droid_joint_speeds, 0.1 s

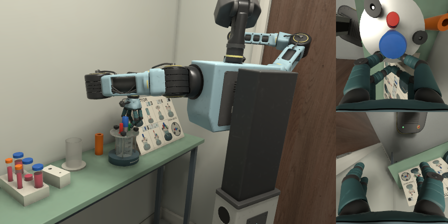R joints -2 125 24 116 -50 91 124, 364 -304 410, 0 0 -100, 0 100 0, 112, tips 19 -66 131, 19 66 131, -19 66 131, -19 -66 131. L joints 76 50 -81 104 -100 90 80, 469 202 174, 0 1 -100, 89 46 1, 9, tips 19 11 129, 19 -14 131, -19 -5 127, -19 4 127. Torso joints 773. Base. Camera -627 680 546, 82 -51 -24, -51 -86 8

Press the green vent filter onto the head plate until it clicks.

[0.00, 0.00, 0.00, 0.00, 0.00, 0.00, 0.00, 0.00, 0.000, 0.000, 0.000, 0.000, 0.000, 0.000, 0.000, 0.000, 0.000, 0.000, 0.000, 0.000, -0.02, -0.01, -0.01, -0.02, -0.02, -0.03, -0.01, 1.00, 0.000, 0.000, 0.000, 0.000, 0.000, 0.000, 0.000, 0.000, 0.000, 0.000, 0.000, 0.000, -0.001, 0.000, 0.000, 0.00]
